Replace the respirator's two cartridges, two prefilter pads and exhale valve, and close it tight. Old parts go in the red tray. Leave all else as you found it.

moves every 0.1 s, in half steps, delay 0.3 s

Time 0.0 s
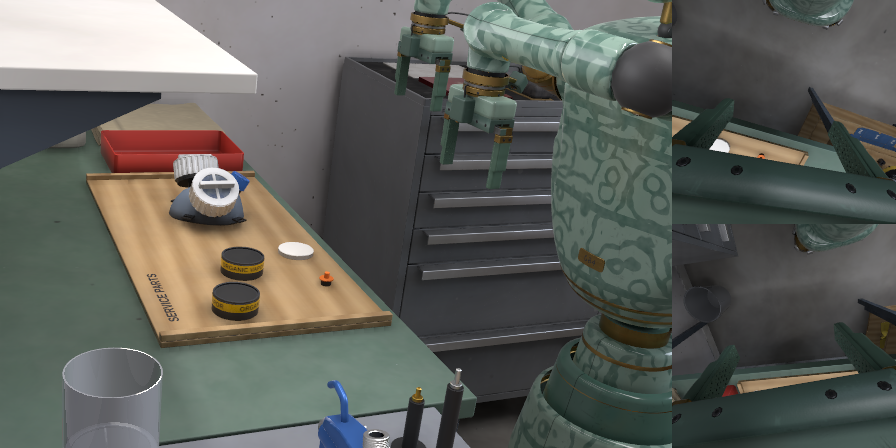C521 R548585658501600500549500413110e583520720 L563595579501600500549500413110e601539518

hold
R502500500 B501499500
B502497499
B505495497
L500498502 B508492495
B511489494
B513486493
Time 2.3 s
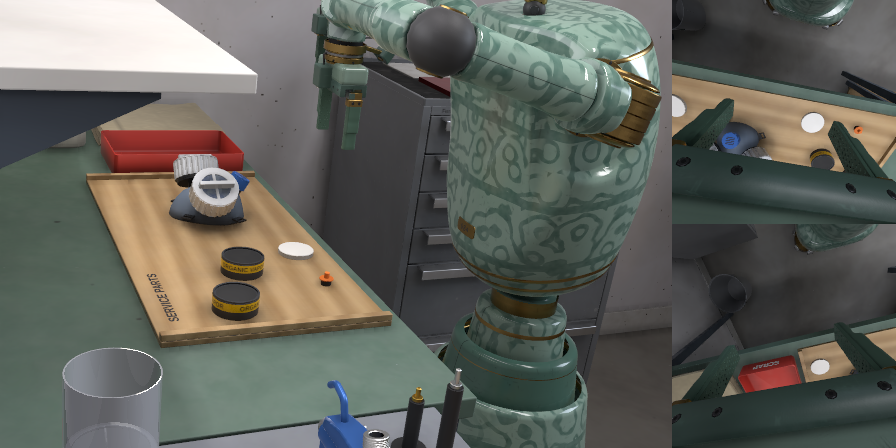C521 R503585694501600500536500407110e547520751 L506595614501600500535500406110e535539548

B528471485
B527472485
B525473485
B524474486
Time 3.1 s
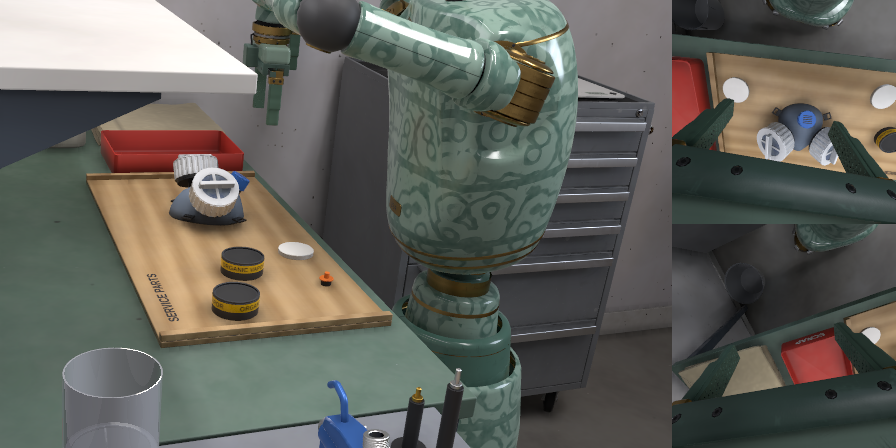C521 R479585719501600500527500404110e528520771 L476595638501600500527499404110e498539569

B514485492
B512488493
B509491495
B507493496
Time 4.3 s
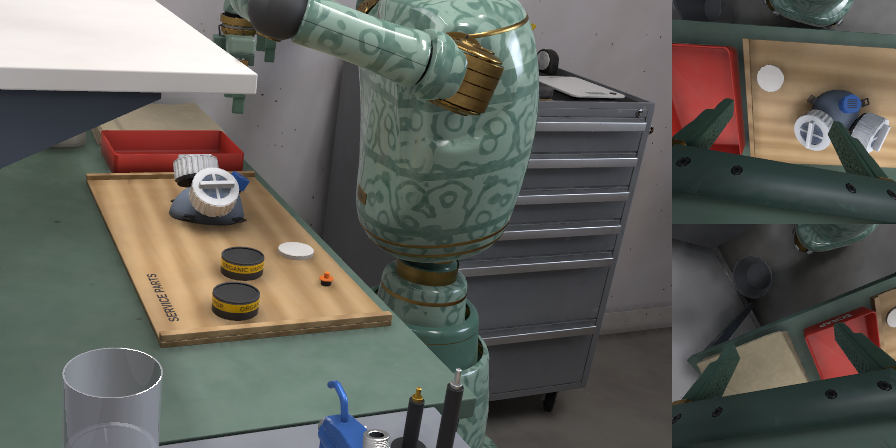C521 R470585729501600500523500403110e520520780 L463595650501600500523500403110e483539580

Re487480506 Le507486503
Re487480506 Le507484503
Re489482506 L500500500e507486503
R502498500e491484506 Le507488503
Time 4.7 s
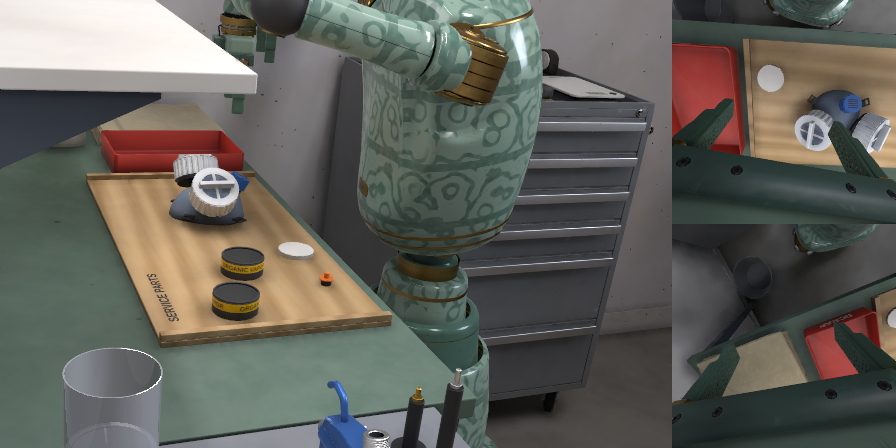C521 R470585729501600500523500403110e518518782 L463595650501600500523500403110e484536581

Re494488503 L500496500
hold
hold
hold
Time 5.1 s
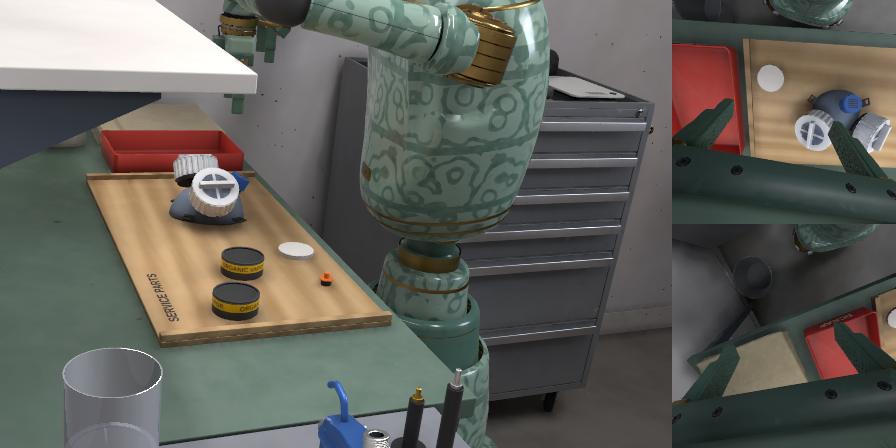C521 R470585730501600500523500403110e516515783 L463595650501600500523500403110e485534581

L502498498
hold
hold
R500500500498502500500
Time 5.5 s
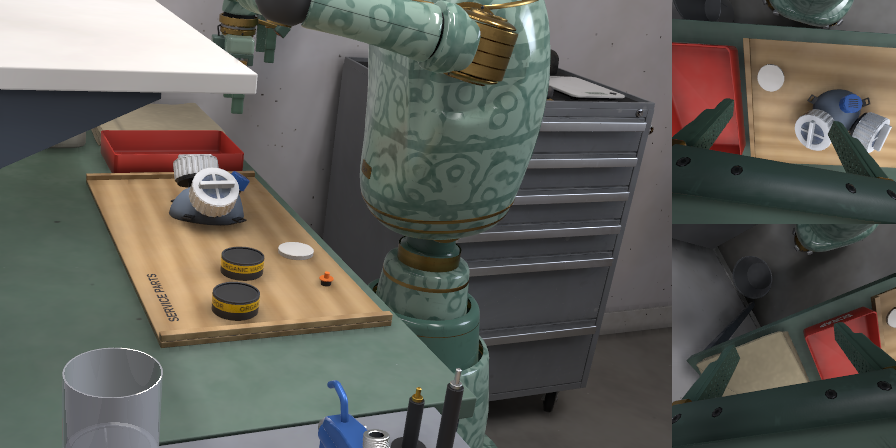C521 R470585729501600500523500403110e516515783 L463595650501600500523500403110e485534581

R498500498496508501500
R491504498490518500500
R484508493481530497500e501540518
R479512488475538496500e500558522
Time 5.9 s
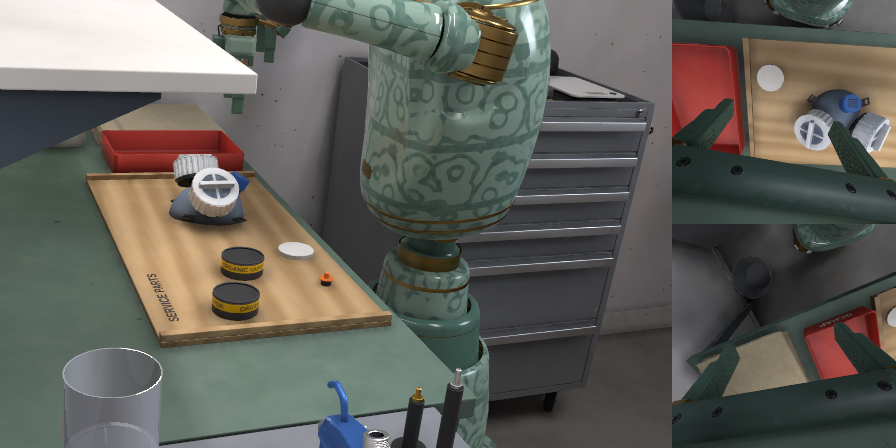C521 R470585729500600498521498402110e516515783 L463595649501600500523500403110e485534581

R474514480470546493500e498568523
R468518471465552488500e489580518
R462522458462554483500e476592513
R457524443461552479500e462596505
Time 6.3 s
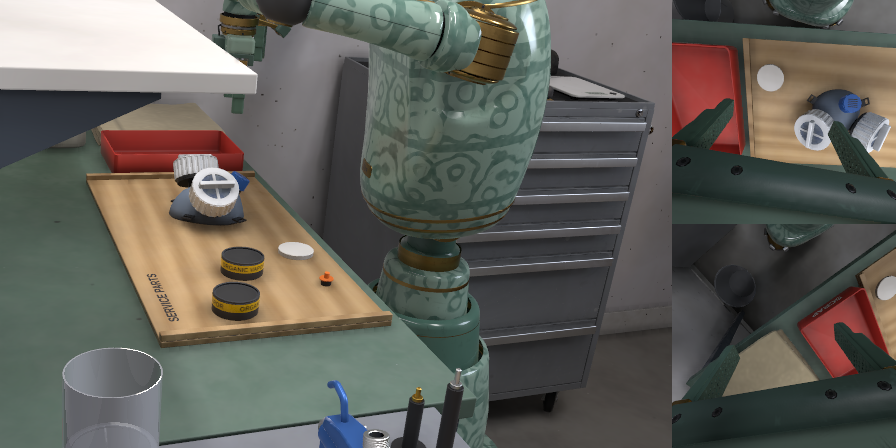C521 R465587727501598482495482402110e516526787 L463595650501600500523500403110e485534581

R454524429464548472500
R454520415468544467500e433578480
R458516404473540462500e422566466
R458510396481534463500e414550455
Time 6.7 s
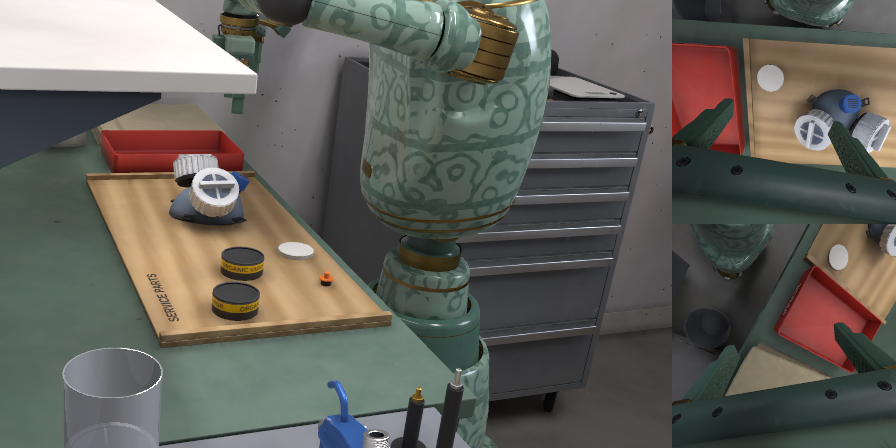C521 R456592716504589455455461419110e509546788 L463595650501600500523500403110e485534581

R464506393489528463500e408534444
R469502398498522466500e411514439
R474500405503520471500e419496438
R480496416508518476500e430482440
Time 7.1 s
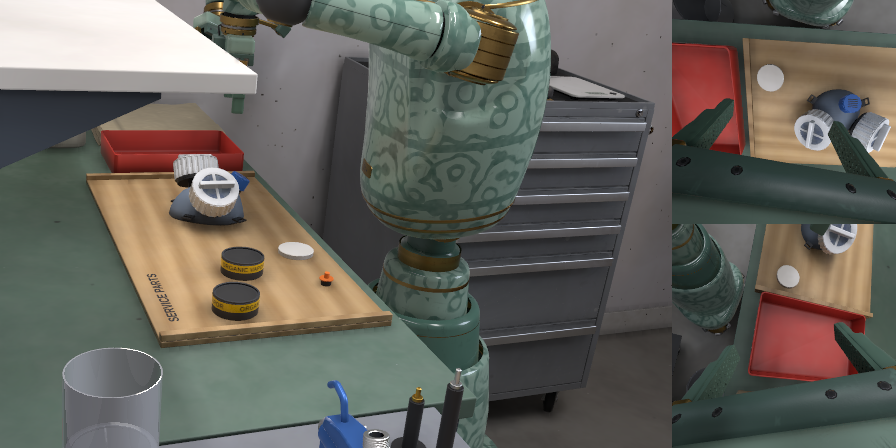C521 R448595695514579440427468440110e490557779 L463595650501600500523500403110e485534581

R483494430513516481500e441474444
R486496444514514487500e452474450
R488496457513512492500e464478458
R491496473509508494500e476480472
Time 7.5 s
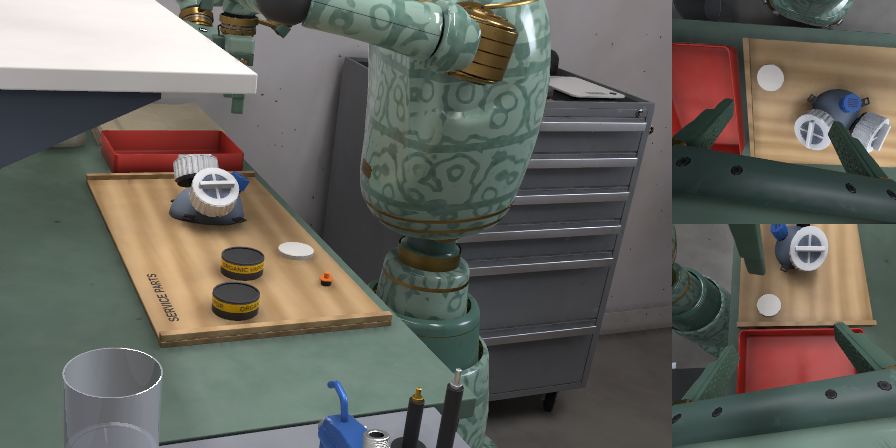C521 R443595677522579443415487449110e475554766 L463595649501600500523500403110e485533581

R495496485506504497500e487484484
R499498494502502500500
hold
hold
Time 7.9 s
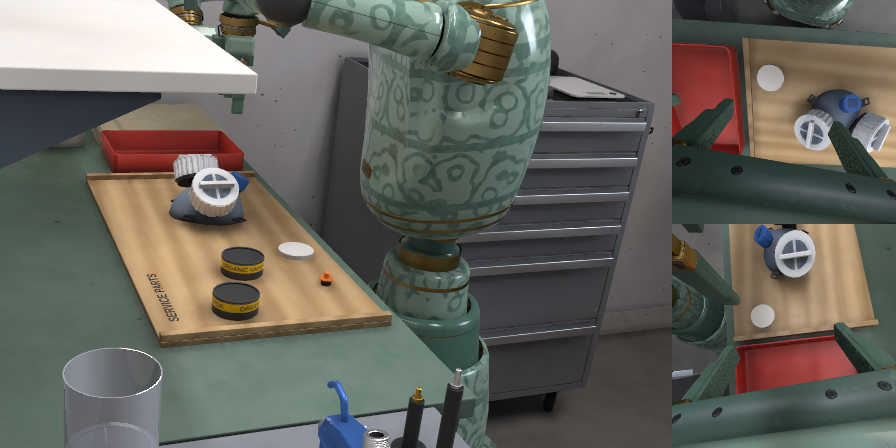C521 R441594670523582447412495453110e469550759 L463595649501600500523500403110e485534581

hold
R503508485510538476500 L503500459509502504484
R508516468520574452500 L505498416520504510500
R510520455524590443500 L506498391527504511500
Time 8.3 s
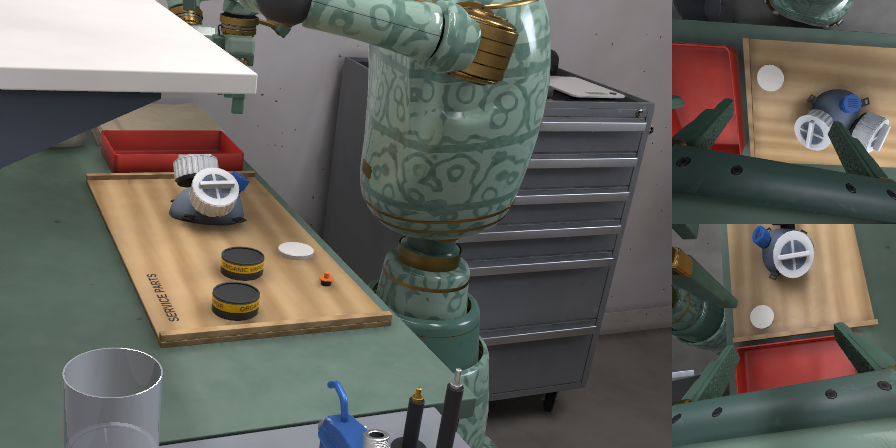C521 R441594670523582447411495454110e469550759 L463595649501600500523500403110e485534581

R510518455526592440484 L506498391525504512500
R509518462526594440500 L505498397523504512500
R510518464526594440500 L505498397525504512500
R511520461524592443500 L507504395525504512500
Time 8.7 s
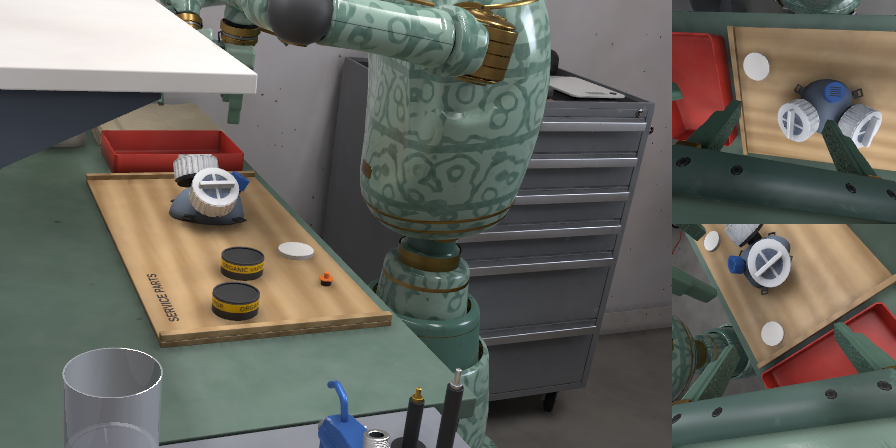C521 R442598662523582447407534511094e466552754 L464595630493598516520517403094e495538554

R511520459524594443500e487506474 L505512395525504512500
R509518462526592440500 L504534410525504512500
R507518462526592440500 L502560424525502514500
R509520462526592440500 L503580438525502514500
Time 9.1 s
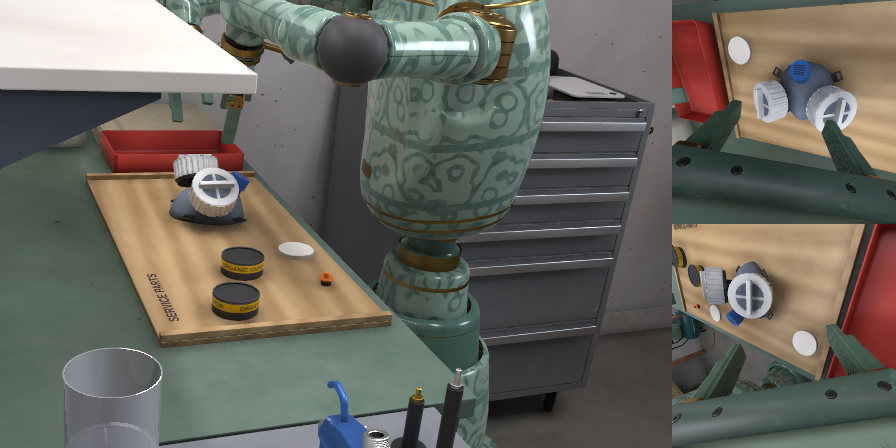C521 R444602654522582447456557570094e463554748 L465596609486593534514536408094e516546532

R509518462524594443500 L503582449523502512500
R509518462524594443500 L502554469512502508500
R509520462526594440500
R509518462524592441500 L500500500500500500500
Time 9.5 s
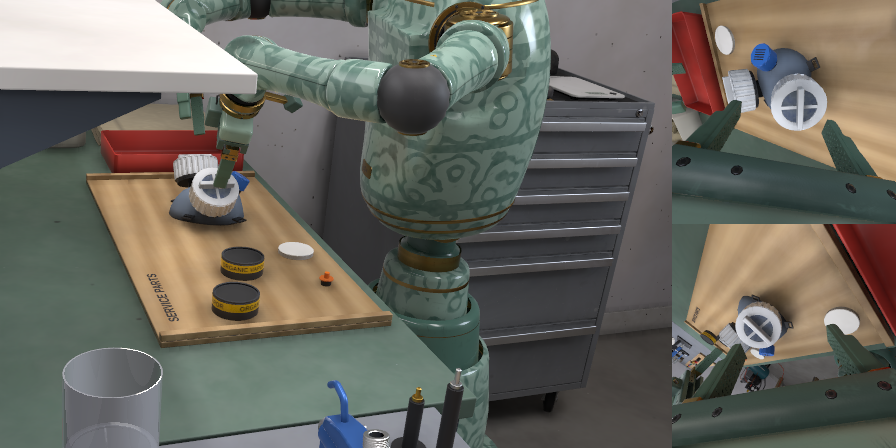C521 R445606646523582447533544583094e461557742 L465610595478583551508554416094e534557523

R509518462524592441500
R511518461524592441500
R510518464524586445500
R506512479516556465500
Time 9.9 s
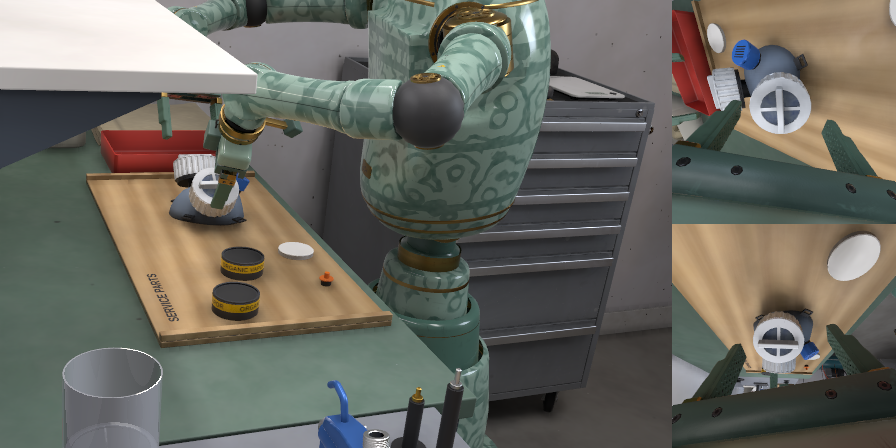C521 R447611638523582447590504544094e459561735 L465613594477582553507555417094e536558523

R502502491506522487500
hold
hold
hold
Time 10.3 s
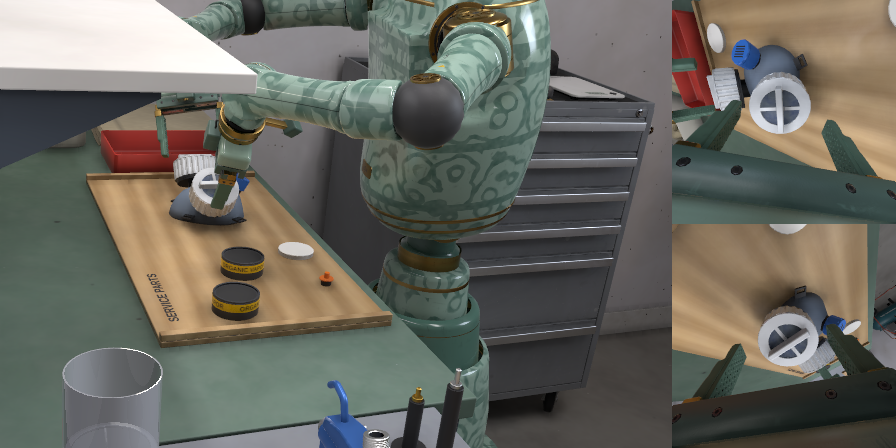C521 R448613633523582447597475504094e458563730 L465613594478582552507555417094e536558523

hold
R504496489 L498504509502500500500
R506494479 L495510519
R505496481 L492522524502502500500
R502504489 L492530524
R506518489 L492530522500500500500
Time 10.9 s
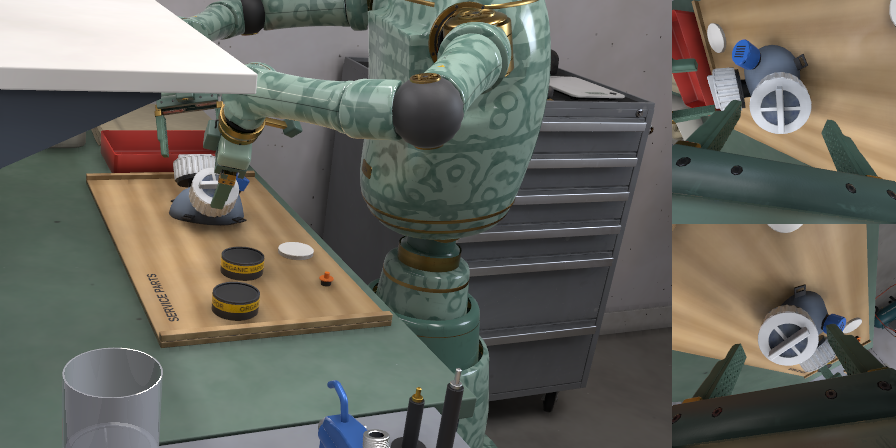C521 R449613631523582447597476504094e458563729 L465614595478582553507556417094e534559523

R511528482 L493526518
R510530480 L496516509
R509526484 L499508504500500500471
R506516491500500500500
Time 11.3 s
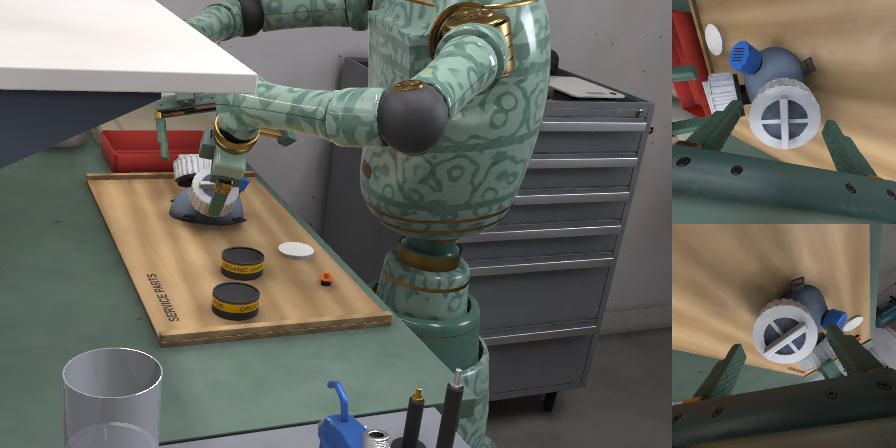C521 R450615628523582447597476504094e458565726 L463619600478582554507556418094e530562526

R504506497
hold
R500500500500500500471
hold
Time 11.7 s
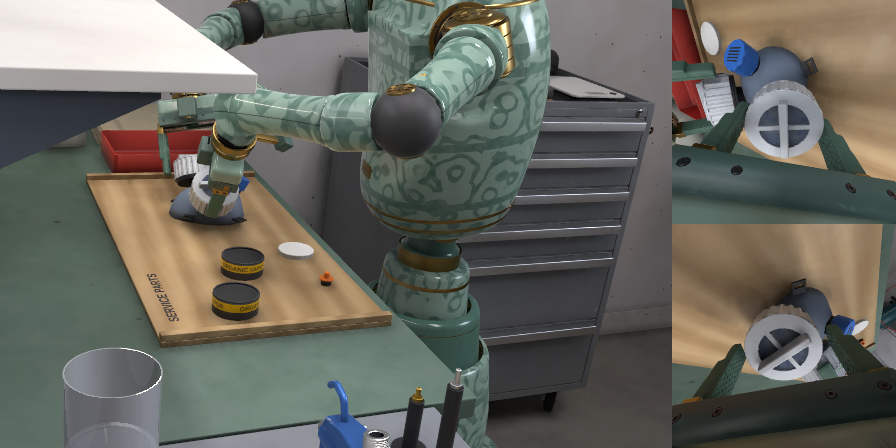C521 R451620625523582447597476504094e458567723 L462621600478582554507556418077e530563526

R502500500
hold
hold
hold
